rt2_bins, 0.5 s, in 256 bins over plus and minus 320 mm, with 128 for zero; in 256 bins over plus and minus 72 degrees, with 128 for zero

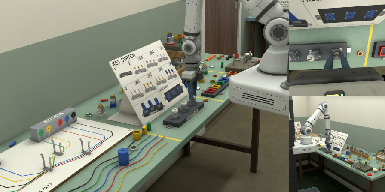R 392 123 63, -1 0 -100, 26 -97 0, 23. Base. Camera -633 1400 683, 68 -65 -35, -71 -71 -6

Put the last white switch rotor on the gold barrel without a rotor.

0 128 128 128 128 128 128 178 128 128 128
